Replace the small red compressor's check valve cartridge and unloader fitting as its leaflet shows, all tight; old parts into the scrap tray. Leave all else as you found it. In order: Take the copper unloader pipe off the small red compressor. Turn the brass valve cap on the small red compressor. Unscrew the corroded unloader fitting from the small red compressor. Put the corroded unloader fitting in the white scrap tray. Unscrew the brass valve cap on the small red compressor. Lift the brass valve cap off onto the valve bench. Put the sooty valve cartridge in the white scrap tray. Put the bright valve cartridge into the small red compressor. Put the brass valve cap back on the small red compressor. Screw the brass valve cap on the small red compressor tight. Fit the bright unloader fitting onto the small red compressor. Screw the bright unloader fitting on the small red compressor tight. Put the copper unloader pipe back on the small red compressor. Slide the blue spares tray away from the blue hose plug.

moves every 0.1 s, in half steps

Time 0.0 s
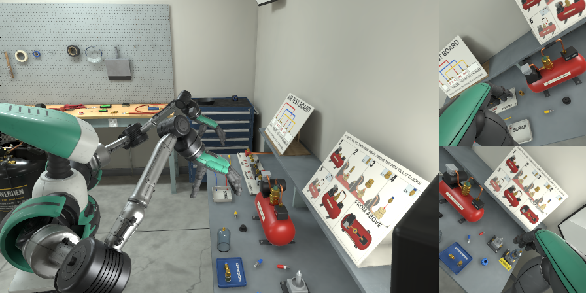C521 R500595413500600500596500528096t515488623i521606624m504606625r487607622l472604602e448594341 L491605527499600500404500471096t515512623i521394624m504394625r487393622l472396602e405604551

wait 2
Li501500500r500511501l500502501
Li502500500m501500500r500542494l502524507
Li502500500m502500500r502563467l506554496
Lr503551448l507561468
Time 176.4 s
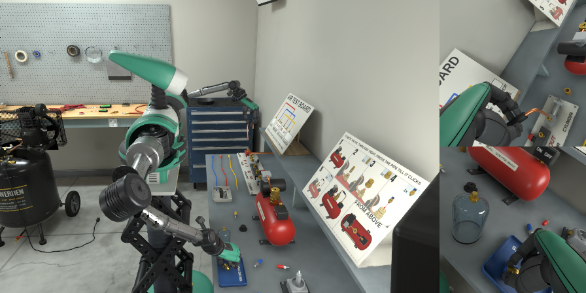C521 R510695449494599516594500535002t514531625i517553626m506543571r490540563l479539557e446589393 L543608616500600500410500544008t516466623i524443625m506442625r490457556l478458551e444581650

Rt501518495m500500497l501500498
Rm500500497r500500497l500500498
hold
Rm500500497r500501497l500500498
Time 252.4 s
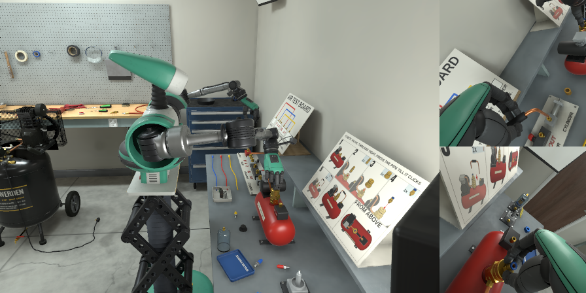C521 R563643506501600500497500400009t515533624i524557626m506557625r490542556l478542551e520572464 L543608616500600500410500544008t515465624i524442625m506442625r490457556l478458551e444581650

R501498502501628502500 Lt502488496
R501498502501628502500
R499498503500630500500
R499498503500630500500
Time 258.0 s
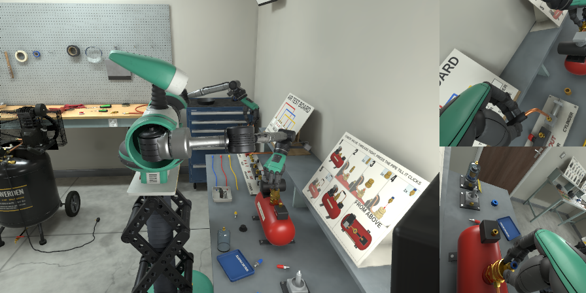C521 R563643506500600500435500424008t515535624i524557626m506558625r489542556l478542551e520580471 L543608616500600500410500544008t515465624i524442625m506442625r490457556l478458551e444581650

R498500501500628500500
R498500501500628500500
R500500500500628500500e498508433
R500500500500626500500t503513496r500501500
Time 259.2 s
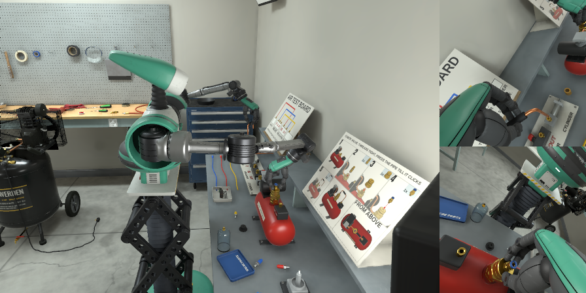C521 R563644507501600501400501496019t515529624i524563626m506563625r490542557l478542551e521584466 L543608616500600500410500544008t515465624i524442625m506442625r490457556l478458551e444581650

R498500501498370501500i499506499r500499507l501498506
R499498498497370499500i500501500l501500503
R499498498499372498500i500499500m501500500r500499505l500500503
R499498498500372500500i500498500r500500502l500500502e497450475
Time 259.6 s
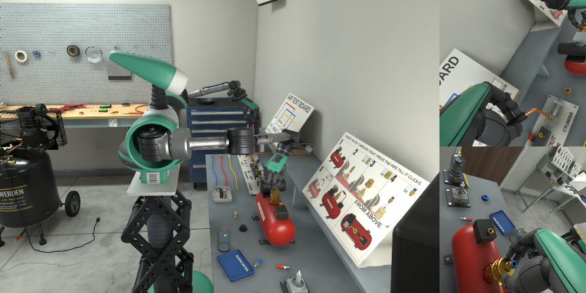C521 R563644507501600501440501420025t515527624i524567625m506566625r490541564l478540557e520579470 L543608616500600500410500544008t515465624i524442625m506442625r490457556l478458551e444581650

R501500497498372501500r500500502
R501500497498372501500
R499500498500372500500t500501500l501500501
R499500498502374499500
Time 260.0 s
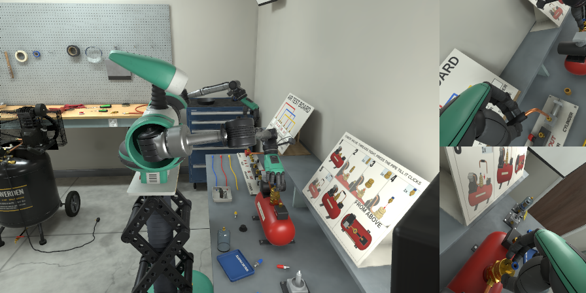C521 R563644507500600500526500403024t515527624i524566625m507566625r490541566l478540558e519569460 L543608616500600500410500544008t515465624i524442625m506442625r490457556l478458551e444581650

R497500499502374499500l500499501
R497500497500374500500l500499501
R497500499500372500500
R499500498503374501500e456488399
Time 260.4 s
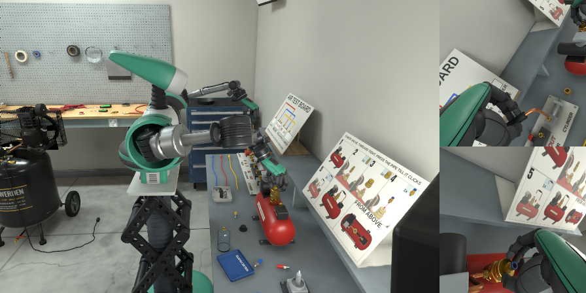C521 R563644506500600499591500459024t515528624i524566625m507566625r490541566l478539560e514563442 L543608616500600500410500544008t515465624i524442625m506442625r490457556l478458551e444581650

R499500498503376501500
R500500500503380501500
R500500500503394501500t500505500i500496500e464496446
R500500500503414501500m499500500
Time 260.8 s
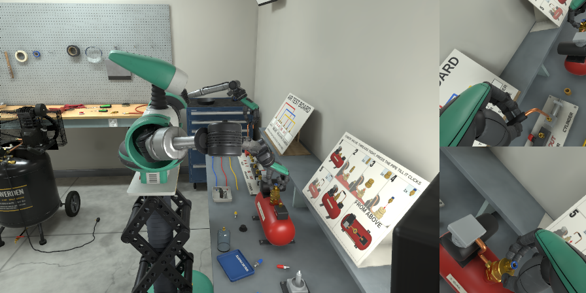C521 R563644506500600499592501540023t515529624i524565625m506567625r490541566l478539560e506563426 L543608616500600500410500544008t515465624i524442625m506442625r490457556l478458551e444581650

R501500502503428501500t500505500i500496500m500500501
R503500501503434501500t500504500i500501500m500499500
R504498498504452498500t500504500m501500500
R504498498t500504499i500499500m500497499
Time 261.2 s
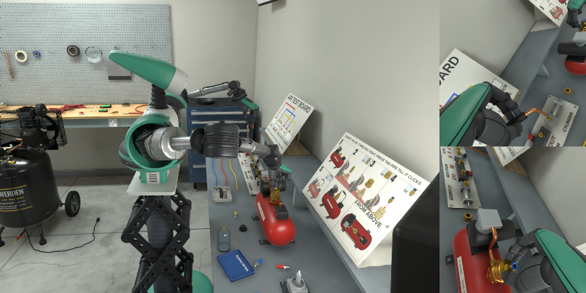C521 R563644507500600499565500576018t516532625i524564625m506567625r490541566l478539560e504564423 L543608616500600500410500544008t515465624i524442625m506442625r490457556l478458551e444581650

Rt500507497i499496499m500496498r500500498l501500498
Rm500497499r500500497l501500497
R503500501t499508497i500496499m500497499r500500497
Rt499509498i500497500r500500497l500500497
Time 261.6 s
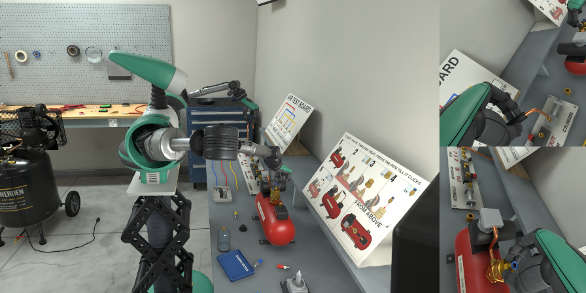C521 R563644506500600500564500577013t517534624i523560624m507563624r490540563l479539557e504564423 L543608616500600500410500544008t515465624i524442625m506442625r490457556l478458551e444581650

R503500501500508500500t499510497m500497499r500500497
R502500499499532503500t500511497i499497499r500501498l500501498e500500500
R503502501499554503500t500512496i499496498m500497499e504516498
R503502501498570501500t501512496r500501499e506536495
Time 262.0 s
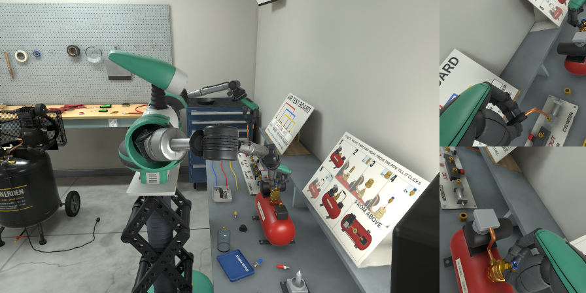C521 R562644506499600500577501564010t515535624i523559624m507562624r490541561l479540555e504565423 L543608616500600500410500544008t515465624i524442625m506442625r490457556l478458551e444581650

R503500501497586499500t502514496i500495499m499496499e519550509
R504500498497604499500m499495499
R504500500499614498500t504515495i499494498m499494498
R504500500498616496500t503517494i498492498m500493498r500500499
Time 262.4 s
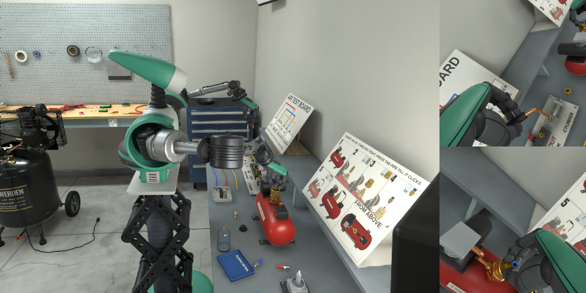C521 R562644506499600501600501494009t515536624i524558624m506561624r490541560l479540554e511572432 L543608616500600500410500544008t515465624i524442625m506442625r490457556l478458551e444580650

R504500500497616499500t503519493i498492497l500501499
R504500498497616499500e543498599 Le500502500
R504500498496616500500t503521492i498491497m500493497r500501499
R503500497496616500500t503522491m500492496
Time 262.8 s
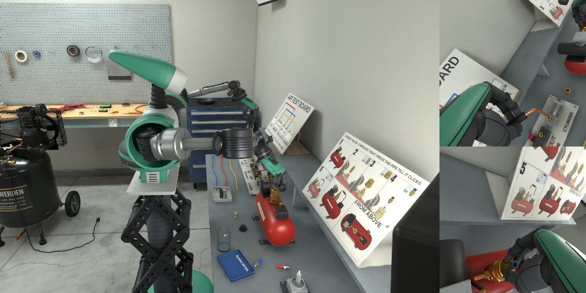C521 R562644507500600501573501431008t515536624i523558625m506561624r490542559l478541553e517572446 L543608616500600500410500544008t515465624i524442625m506442625r490457556l478458551e444580650

R501500497496616502500t504523490i498491496r500501499l500500499e522500596
R501500497498616501500t504524490i498490496m500491496r500500499e513488591
R501498497497616499500t505525490i498489496
R500498496498612501500t505526489m499490495r500500499e506522561
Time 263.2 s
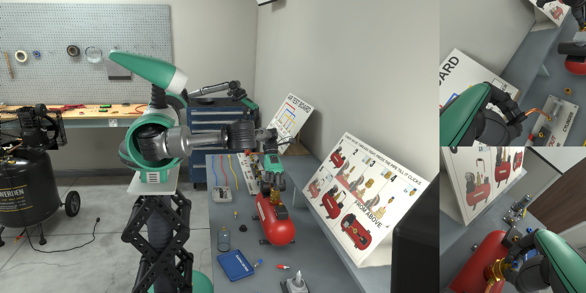C521 R563644507500600501502501400008t515537624i523558625m506561624r490542558l478541553e520573463 L543608616500600500410500544008t515465624i524442625m506442625r490457556l478458551e444580650

R498498496498594501500e504520547
R499498498498574501500t505527488i497487495m499489495r499501499l500501499
R497498499498560501500t505528487i497487494m500488495r499501499
R497498497498556501500
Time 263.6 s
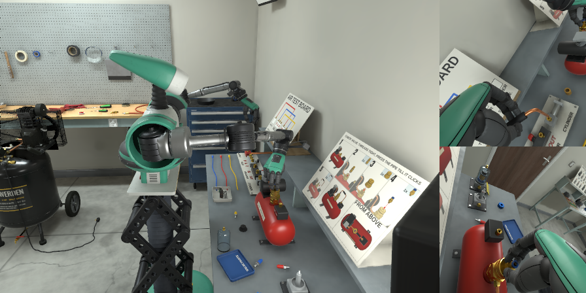C521 R563644507500600500448500414007t516537624i523558625m505560624r490543557l478542552e520577471 L543608616500600500410500544008t515465624i524442625m506442625r490457556l478458551e444581650

R497498499500554500500
R496498500500556500500
R496498500500556500500
R496498500500556500500
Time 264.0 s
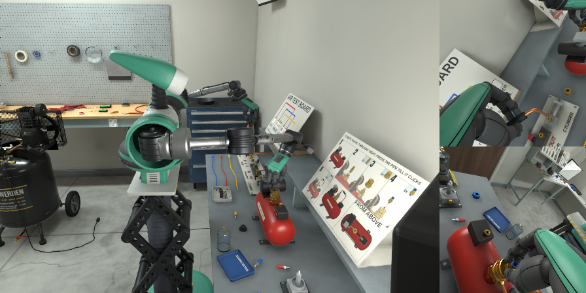C521 R563644506501600500420501440007t513537624i523558624m506561624r489543557l478542552e520581472 L543608616500600500410500544008t515465624i524442625m506442625r490457556l478458551e444581650

R495498502501554502500
R495498502501556502500t509529486m500487493r500500499l501500499
R495498502500556500500
R494498505500556500500
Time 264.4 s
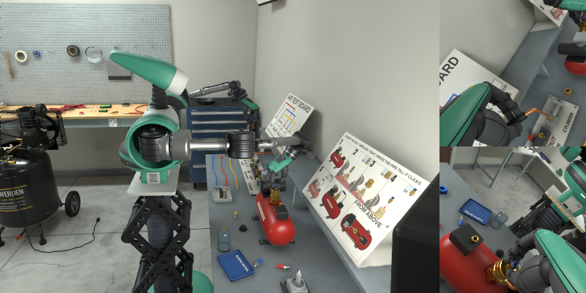C521 R563644506501600500402501479007t510538623i523557624m507562624r490543556l478542551e520583469 L543608616500600500410500544008t515465624i524442625m506442625r490457556l478458551e444581650

R494498505500556500500t513528487m499485493
R494498505501556502500e500498467
R494498507501556502500
R495498509500554500500t517529486i498491496m498484492
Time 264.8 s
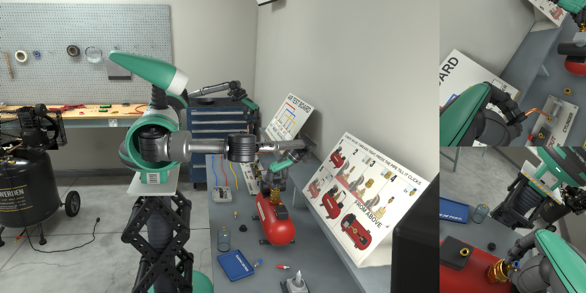C521 R563644505500600499401500512006t507538623i523555623m508563624r490543556l478542551e520583463 L543608616500600500410500544008t515465624i524442625m506442625r490457556l478458551e444581650

R495498509502536499500t520529486
R496496511502516499500
Rt522529486i497490496
R496498506
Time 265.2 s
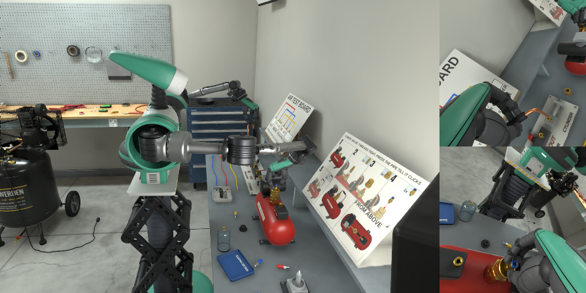C521 R563644506501600500404501527006t509538623i524557624m507560624r490543556l478542551e520583459 L543608616500600500410500544008t515465624i524442625m506442625r490457556l478458551e444581650

Rt520529485i496487494m499487494
R496498502t512517494i498492497m499493497
Rt500502500i500499500m500499500
Rt499499500i501500500m500501500
Rt500499500i500501500m501502500
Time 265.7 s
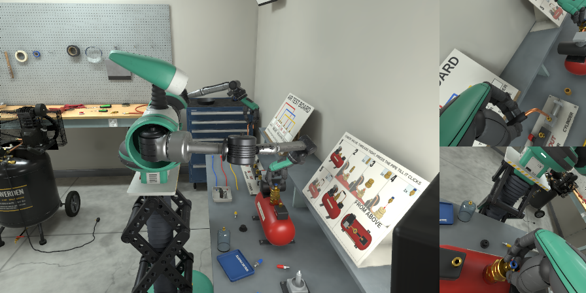C521 R563644507501600500404501527009t509535624i525558625m506560624r490543556l478542551e520583459 L543608616500600500410500544008t515465624i524442625m506442625r490457556l478458551e444581650

Rt501499499i500502499m500503500
Rt501499499i500503499m500504500
Rt503490500i500509500m500509501r500498502l500499501
Rt505488500i499510501r500499504l501498505
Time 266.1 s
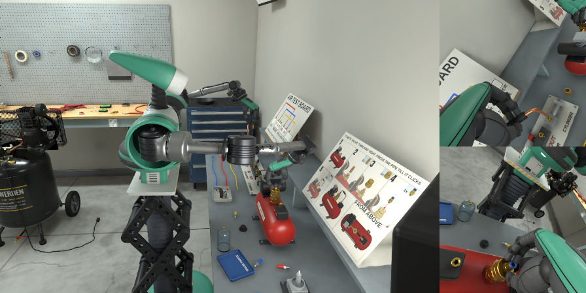C521 R563644507500600500404500528017t510532623i525563624m507565624r490542556l478542551e520583459 L543608616500600500410500544008t515465624i524442625m506442625r490457556l478458551e444581650

Rt505491501i499506501m500505501l500499504
Rt503497501m500500501r500499506l501498504
Rt501501501l500499505 Lt502488496
Rr500499505
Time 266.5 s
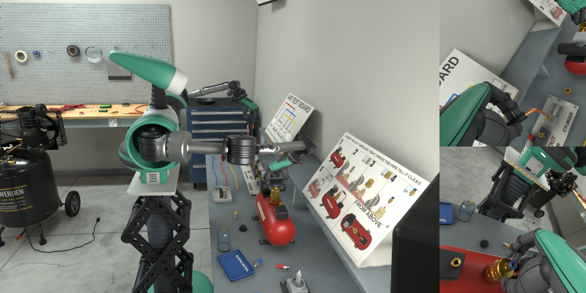C521 R563644507500600500404500528030t514524625i524569625m507569625r490540564l478539558e520583459 L543608616500600500410500544008t516465624i524442625m506442625r490457556l478458551e444581650

R500496500t501501500r500500502l500500502
R500490500r500500502l501500501
R499482498500498500500 L499500498
R498472496500494500500 L500500496
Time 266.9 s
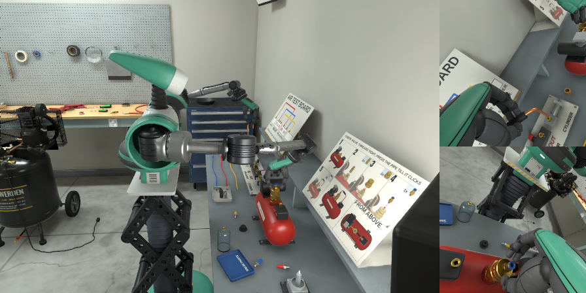C521 R563642507500600500404500527029t515524625i524569625m507569625r490540566l479539559e520582459 L543608616500600500410500544008t516465624i524442625m506442625r490457556l478458551e444581650

R499466492500484500500t500495500i500505500m500505500 L501500484500498500500
R500466485500466500500t500491500i500510500m500509500 L504500465501494502500
R498472477500446500500 L508502441501488502500
R497480469500426500500 L514504419501484502500
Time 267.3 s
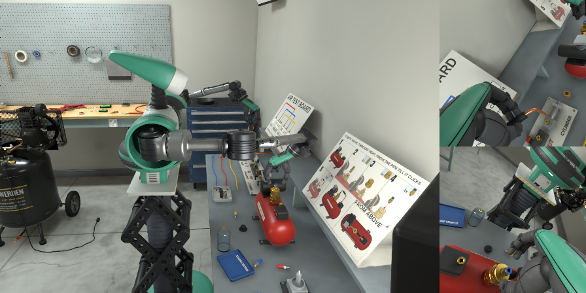C521 R562636504501600500400501506045t515517625i524577625m507577625r490540566l479539560e520579461 L544608610499600500409499540008t516465624i524442625m506442625r490457556l478458551e447582649

R496486462500412500500e498466510 L516506400501480502500
R496490458500404500500 L517506387502478504500
R495490456498400501500e490432498 L518506380502478504500e591514474
R495492456498400501500e485426487 L518504380500478504500e598506464
